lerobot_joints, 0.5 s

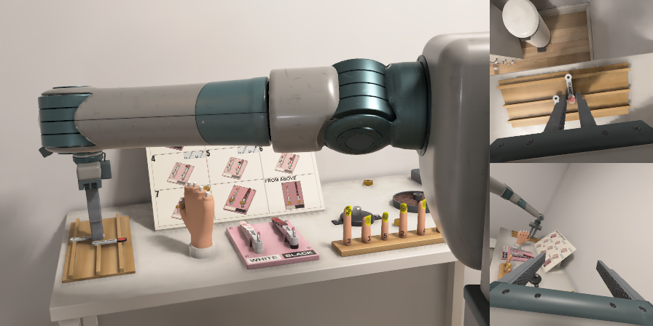R joints 36 25 -4 130 -94 70 -33, 546 -79 342, 35 94 -7, 87 -29 40, 128. L joints 43 88 -52 75 92 -81 -85, 429 779 29, 0 -1 -100, 94 33 0, 24. Torso joints 623. Camera -738 311 498, 96 11 -26, 10 -99 -4
{"right_j1.pos": 36.3, "right_j2.pos": 25.4, "right_j3.pos": -3.8, "right_j4.pos": 129.9, "right_j5.pos": -94.0, "right_j6.pos": 70.3, "right_j7.pos": -33.1, "right_grip.pos": 100, "left_j1.pos": 43.4, "left_j2.pos": 88.2, "left_j3.pos": -52.5, "left_j4.pos": 74.6, "left_j5.pos": 91.5, "left_j6.pos": -80.9, "left_j7.pos": -84.8, "left_grip.pos": 19, "t1.pos": 622.9}

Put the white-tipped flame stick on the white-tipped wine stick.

{"right_j1.pos": 36.3, "right_j2.pos": 25.4, "right_j3.pos": -3.9, "right_j4.pos": 129.9, "right_j5.pos": -94.1, "right_j6.pos": 70.3, "right_j7.pos": -33.1, "right_grip.pos": 100, "left_j1.pos": 43.2, "left_j2.pos": 88.4, "left_j3.pos": -52.7, "left_j4.pos": 75.1, "left_j5.pos": 91.4, "left_j6.pos": -80.3, "left_j7.pos": -84.8, "left_grip.pos": 0, "t1.pos": 622.9}
